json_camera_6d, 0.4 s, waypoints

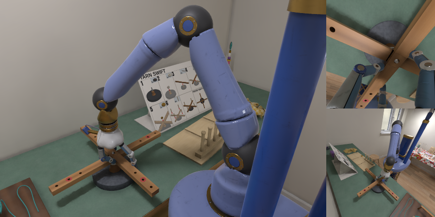R -176 187 833, -1 85 52, 74 -34 58, 82, tips 0 2 141, 58 40 146, -61 43 146. Base. Camera 1471, 1 -88 -47
{"arm": {"position": [-0.176, 0.187, 0.833], "rotation": [-0.673, -0.394, 0.627, 0.740, -0.342, 0.579], "gripper": 0.082, "thumb": [0.000, 0.002, 0.141], "index": [0.058, 0.040, 0.146], "middle": [-0.061, 0.043, 0.146]}, "base": [0.000, 0.000, 0.000]}

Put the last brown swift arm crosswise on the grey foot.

{"arm": {"position": [-0.179, 0.189, 0.835], "rotation": [-0.673, -0.390, 0.629, 0.740, -0.341, 0.580], "gripper": 0.067, "thumb": [0.000, 0.022, 0.124], "index": [0.049, 0.021, 0.148], "middle": [-0.055, 0.027, 0.149]}, "base": [0.000, 0.000, 0.000]}
